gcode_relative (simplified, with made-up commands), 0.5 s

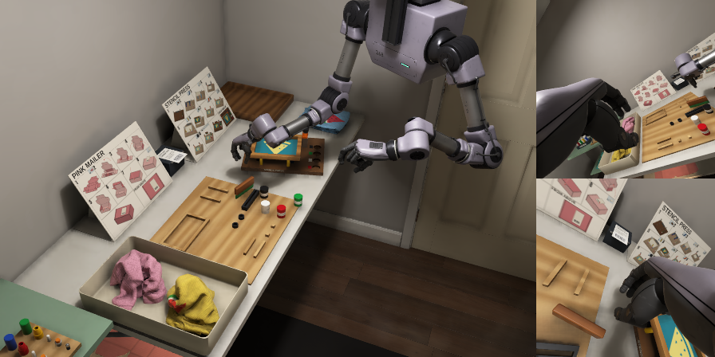R 475 -382 139, 0 0 -100, 26 -96 0, 27, tips 15 26 124, 22 68 125, 5 68 125, -11 40 66, -27 37 60. L 434 181 411, 35 -41 -84, -54 65 -54, 40, tips 15 -19 124, 23 -74 126, 5 -74 125, -11 -40 66, -27 -38 59. Base. Camera 1556 1231 1450, -49 -65 -59, -80 60 1

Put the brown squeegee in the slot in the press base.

T1 G91 G1 X0.0 Y0.0 Z0.0 A0.0 B0.0 C0.0 S27.1
T2 G91 G1 X0.0 Y0.0 Z0.0 A0.0 B0.0 C0.0 S40.0
M100 (base) 25.9 53.1 0.0
